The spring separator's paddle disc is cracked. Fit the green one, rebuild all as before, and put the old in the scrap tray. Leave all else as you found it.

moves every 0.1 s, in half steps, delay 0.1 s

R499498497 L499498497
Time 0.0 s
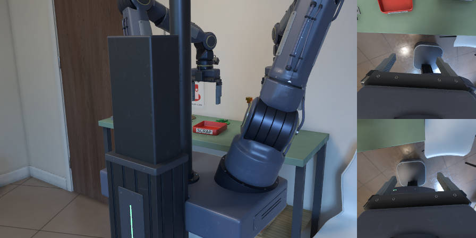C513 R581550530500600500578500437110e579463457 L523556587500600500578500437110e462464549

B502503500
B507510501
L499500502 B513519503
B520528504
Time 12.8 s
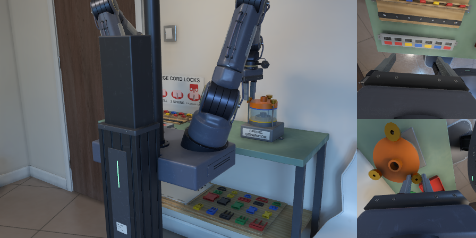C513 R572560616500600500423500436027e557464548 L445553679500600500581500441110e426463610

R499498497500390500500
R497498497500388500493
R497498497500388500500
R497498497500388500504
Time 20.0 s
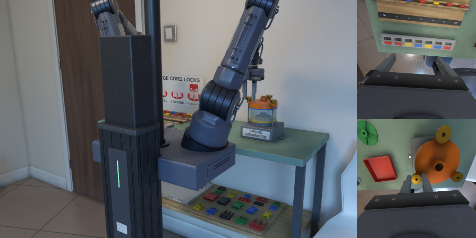C513 R572559616501600501589500454027e565467545 L445554679500600500581500441110e425463610

R498498493498390499500
R500498494498390499500
R500498494498388499500
R500498494498392499500
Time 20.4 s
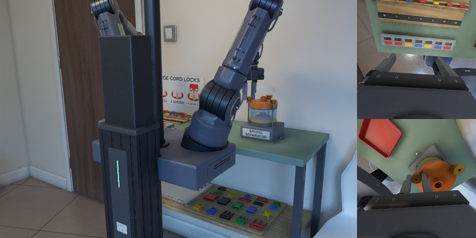C513 R572559616500600501593500537027e568468544 L445554679500600500581500441110e425463610

R500498494498390499500
R500498494500388500500
R500498494500388500500e523512496
R500498496499388497500
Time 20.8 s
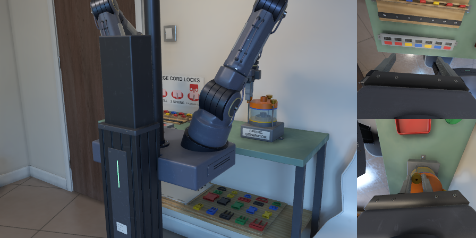C513 R572559616500600501536500593027e572470544 L445554679500600500581500441110e425463610

R501498496501390498500
R501498496500390500500
R501498496500388500500
R501498496500390500500
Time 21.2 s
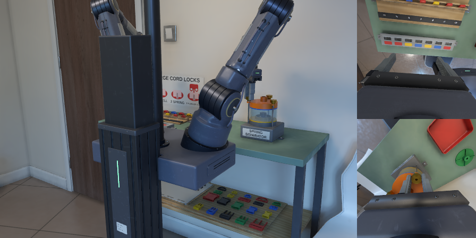C513 R572559616500600500454500589027e576472543 L445554679500600500581500441110e426463610

R501498496500396500510
R501498496500436500509
R500498496500478500500
hold
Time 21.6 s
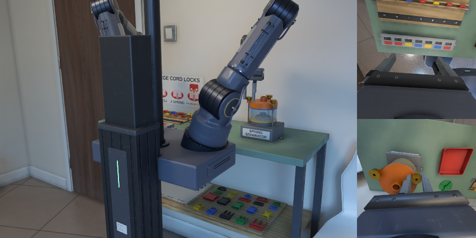C513 R572559616500600500408500539027e579474542 L445554679500600500581500441110e426463610

hold
hold
R500500500
hold
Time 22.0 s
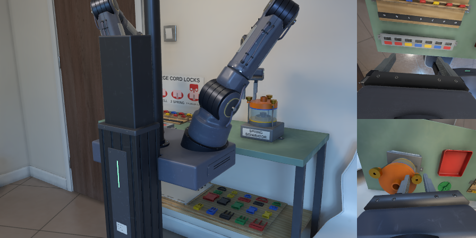C513 R572559616500600500407500538036e579474542 L445553679500600500581500441110e426463610

hold
hold
R499498497501546498500
R499498497500592500500
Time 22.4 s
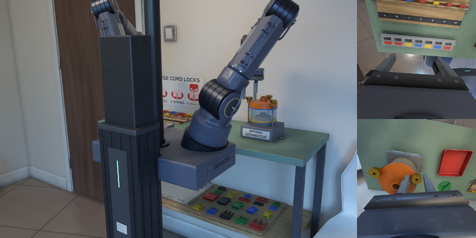C513 R572559616500600500409500542036e579474542 L445553679500600500581500441110e426463610

R499498497500610500500
R501500498500612500500
R501500498500610500500
R499498497500612500500
